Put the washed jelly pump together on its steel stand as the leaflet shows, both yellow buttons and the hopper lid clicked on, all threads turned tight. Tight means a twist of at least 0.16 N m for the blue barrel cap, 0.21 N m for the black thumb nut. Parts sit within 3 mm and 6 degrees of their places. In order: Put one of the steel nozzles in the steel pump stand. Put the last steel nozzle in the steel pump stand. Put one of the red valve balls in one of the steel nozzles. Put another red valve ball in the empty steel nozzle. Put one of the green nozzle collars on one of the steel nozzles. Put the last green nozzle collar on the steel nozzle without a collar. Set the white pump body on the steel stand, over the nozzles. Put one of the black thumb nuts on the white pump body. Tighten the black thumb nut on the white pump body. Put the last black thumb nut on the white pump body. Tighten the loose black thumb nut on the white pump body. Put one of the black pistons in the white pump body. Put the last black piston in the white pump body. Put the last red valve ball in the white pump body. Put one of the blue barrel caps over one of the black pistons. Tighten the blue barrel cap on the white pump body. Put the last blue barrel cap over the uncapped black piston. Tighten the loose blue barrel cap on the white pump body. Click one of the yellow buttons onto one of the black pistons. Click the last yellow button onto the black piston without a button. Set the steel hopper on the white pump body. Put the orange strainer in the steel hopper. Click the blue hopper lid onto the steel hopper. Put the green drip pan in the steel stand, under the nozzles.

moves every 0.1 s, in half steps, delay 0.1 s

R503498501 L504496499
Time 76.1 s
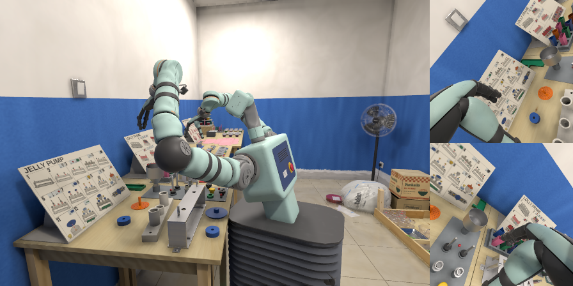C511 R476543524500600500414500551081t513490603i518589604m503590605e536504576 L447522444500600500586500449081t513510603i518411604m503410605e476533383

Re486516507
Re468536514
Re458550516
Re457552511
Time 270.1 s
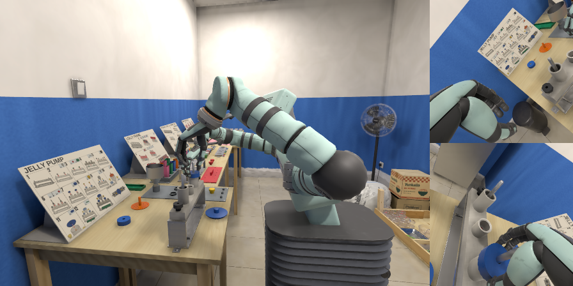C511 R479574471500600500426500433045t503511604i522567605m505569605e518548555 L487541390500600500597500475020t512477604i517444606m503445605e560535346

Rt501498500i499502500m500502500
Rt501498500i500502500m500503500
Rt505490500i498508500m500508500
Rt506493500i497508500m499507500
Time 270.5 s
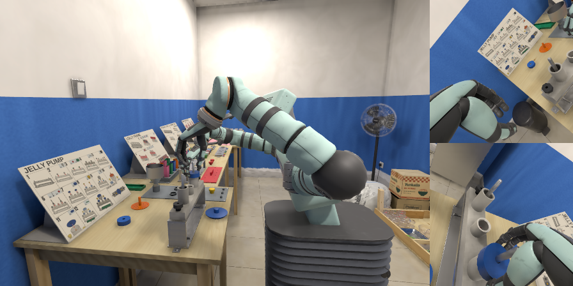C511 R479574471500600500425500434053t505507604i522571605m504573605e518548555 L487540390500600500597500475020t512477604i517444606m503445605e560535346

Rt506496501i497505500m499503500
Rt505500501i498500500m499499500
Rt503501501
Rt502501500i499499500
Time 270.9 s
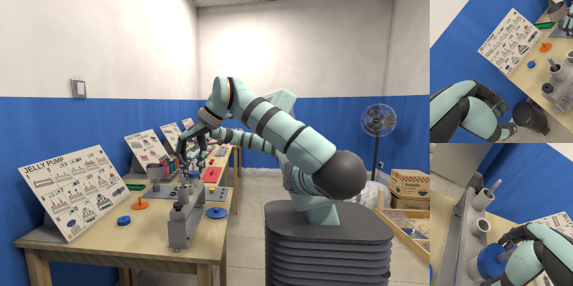C511 R479574471500600500425500434060t512503605i519575605m503575605e518548555 L487541390500600500597500475020t512477604i517444606m503445605e560535346

Rt501501500m500499500
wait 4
R504498502
hold
hold
hold
R503476501
R503450501
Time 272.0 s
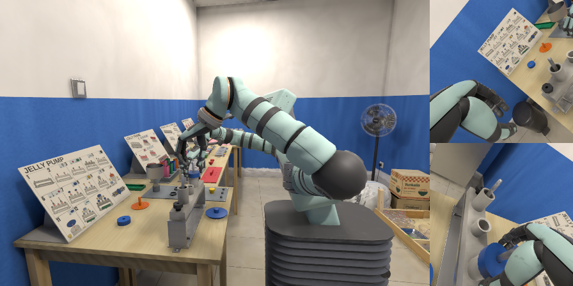C511 R479572471500600500425500434059t512504605i518575605m503575605e518547555 L487541390500600500597500475020t512477604i517444606m503445605e560535346

R503428501
R502416503
R504426502
R504446502
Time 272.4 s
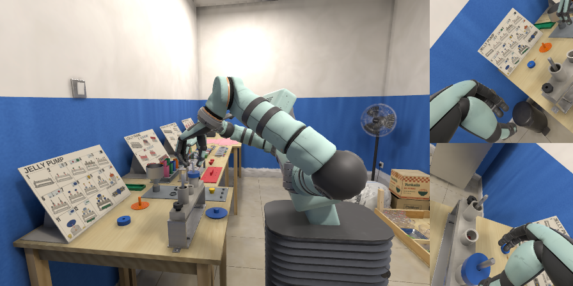C511 R479557471500600500425500434059t512504605i518575605m503575605e520537553 L487540390500600500597500475020t512477604i517444606m503445605e560535346

R501468502
hold
hold
hold
R504496502
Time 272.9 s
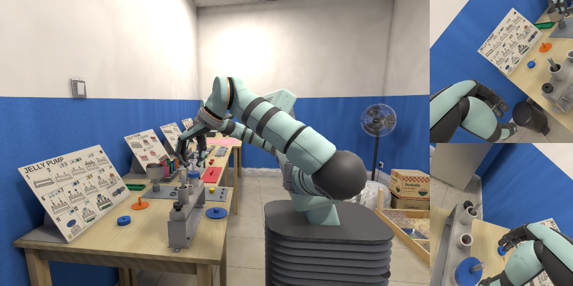C511 R479553471500600500425500434059t512504605i518575605m503575605e520535552 L487541390500600500597500475020t512477604i517444606m503445605e560535346

B505507500
B512518500
B520529501
B527539501
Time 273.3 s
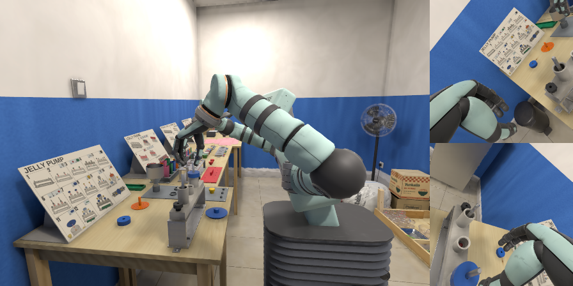C511 R474552466499600500425499434059t512504605i518575605m503575605e514535545 L482540385499600499597500475020t512477604i517444606m503445605e553535339

B532545501
B533547501
B532546501
B528541501
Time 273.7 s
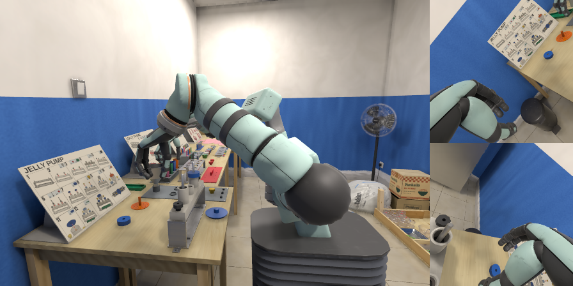C511 R456553446500600501425500433059t512504605i518575605m503575605e497535528 L464541365500600500597500475020t512477604i517444606m503445605e537535322

B522532501
B514521501
B506509501
hold
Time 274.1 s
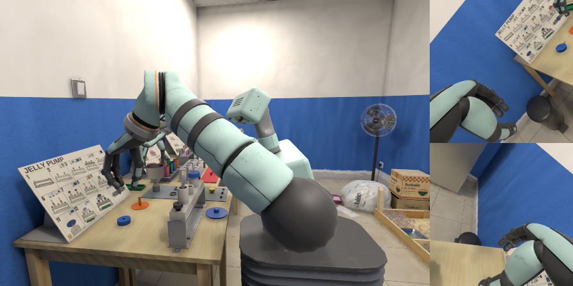C511 R448553437500600501426500433059t512504605i518575605m503575605e489535520 L456541356500600500597500476020t512477604i517444606m503445605e529535313

hold
hold
hold
hold
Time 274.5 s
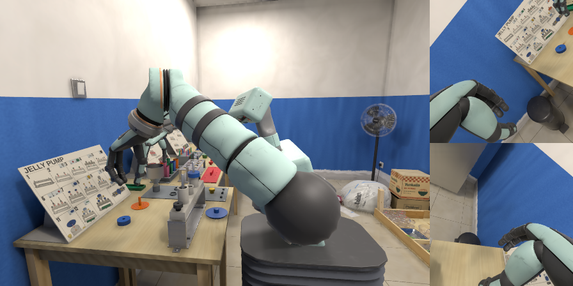C511 R449553438500600500426500433059t512504605i518575605m503575605e489535519 L457540357500600500597500476020t512477604i517444606m503445605e530535313

hold
hold
hold
hold
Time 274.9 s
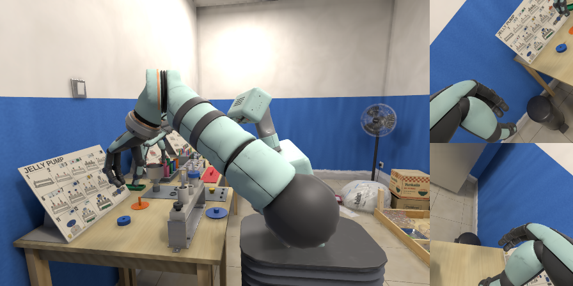C511 R449553438500600500426500433059t512504605i518575605m503575605e489535519 L457540357500600500597500476020t512477604i517444606m503445605e530535313

R486502507t500499500m500501500
R465512516
R447536525
R434560531
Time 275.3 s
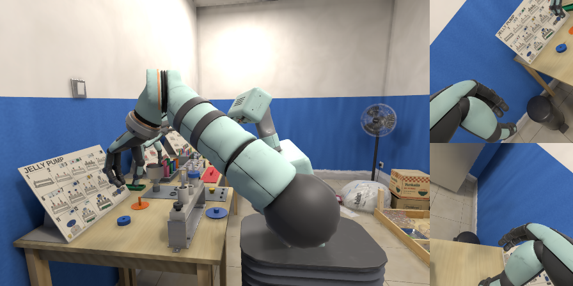C511 R441557440500600500426500433060t512503605i518575605m503575605e487539519 L457541356500600500597500476020t512477604i517444606m503445605e530535313

R426576534500502500500
R425584535
R428588533
R433588529
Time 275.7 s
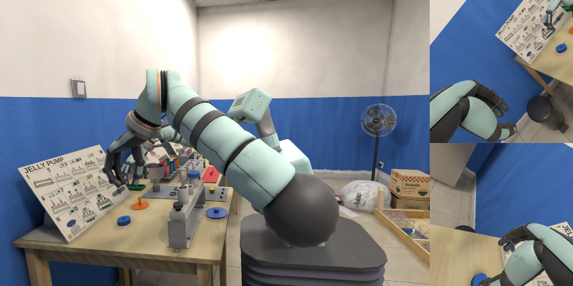C511 R425575447501600500425501434060t512503605i518575605m503576605e485553519 L456541357500600500597500476020t512477604i517444606m503445605e530535313

R439592528
R447594525
R458594520499502503500
R469590515
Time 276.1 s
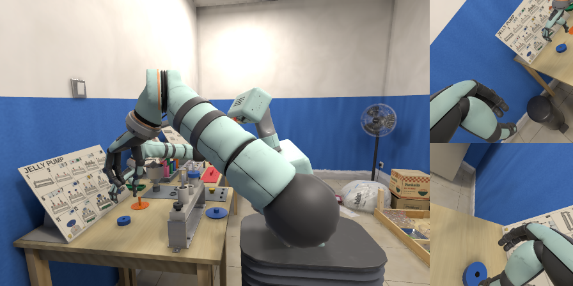C511 R412596452501600500425501434060t512503605i518575605m503576605e484565516 L457541357500600500597500476020t512477604i517444606m503445605e530535313

R485572510
R496552505
R501526502
hold
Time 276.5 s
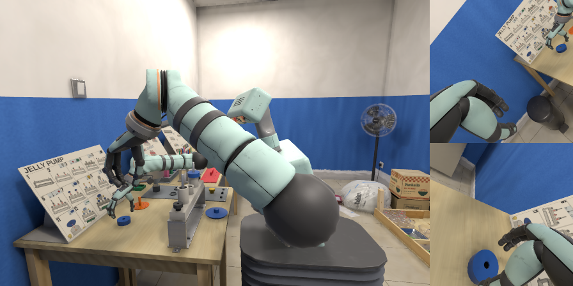C511 R410609453500600500425500434060t512503605i518575605m503576605e484572515 L457541357500600500597500476020t512477604i517444606m503445605e530535313

hold
R503496501
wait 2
R504510502
R505522504t501502500i500497500m500497500
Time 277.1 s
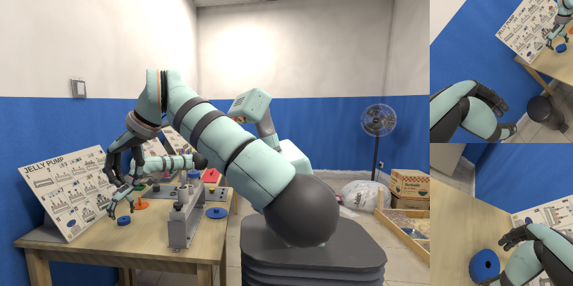C511 R410610453500600500425500434060t512503605i518575605m503576605e484573515 L457540357500600500597500476020t512477604i517444606m503445605e530535313

R505524504t501503500i500498500m500499500
R504520502t501508500i500495500m500497500
R503510501t500501500i500499500m500499500
Rt500505500i500496500m500497500
